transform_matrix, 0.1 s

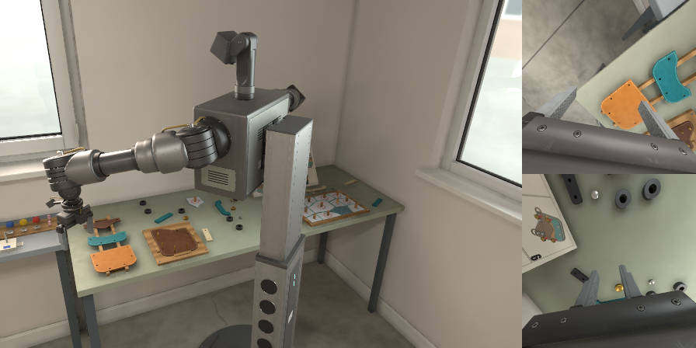R 217 -495 98, 1 0 -100, -74 68 0, 36. L 577 259 132, 0 0 -100, 0 -100 0, 110. Base. Camera -482 1143 970, 34 -85 -41, -92 -39 5
right matrix: -0.677 -0.736 0.007 0.217 -0.736 0.677 0.003 -0.495 -0.006 -0.003 -1.000 0.098; gripper: 0.036
left matrix: 1.000 0.000 0.000 0.577 0.000 -1.000 0.000 0.259 0.000 0.000 -1.000 0.132; gripper: 0.110
base: 0.000 0.000 0.000

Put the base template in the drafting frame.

right matrix: -0.582 -0.813 0.004 0.283 -0.813 0.582 -0.005 -0.468 0.002 -0.006 -1.000 0.095
left matrix: 1.000 0.000 -0.001 0.577 0.000 -1.000 0.000 0.259 -0.001 0.000 -1.000 0.132
